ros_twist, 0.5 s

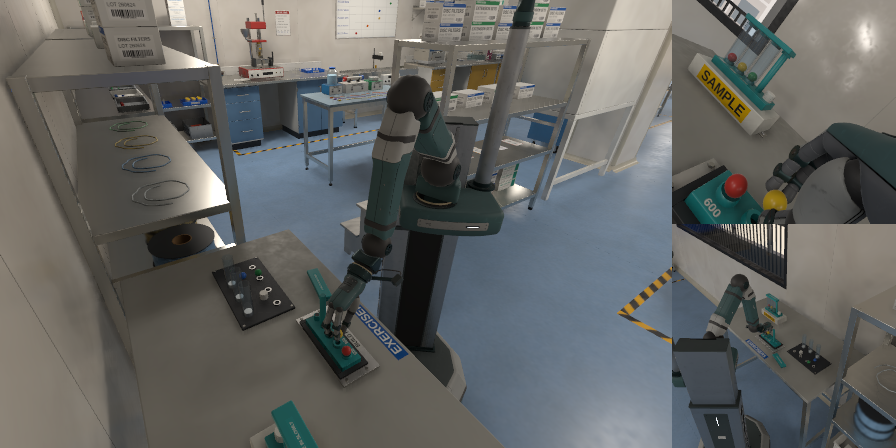R 491 -262 922, 29 -13 -95, 76 -58 31, 16, tips 15 31 124, 25 61 126, 6 62 125. Base. Camera 1084 -212 1587, -85 -9 -52, -11 99 1

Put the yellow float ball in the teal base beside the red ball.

twist: {linear: {x: 0.000, y: 0.001, z: -0.037}, angular: {x: 0.00, y: 0.00, z: 0.00}}
gripper: {position: 0.001}
thumb: {thumb_x: -0.002, thumb_y: -0.010, thumb_z: 0.004}
index: {index_x: 0.001, index_y: 0.005, index_z: 0.003}
middle: {middle_x: 0.000, middle_y: 0.005, middle_z: 0.002}
cmd_vel: {linear: {x: 0.000, y: 0.000}, angular: {z: 0.000}}
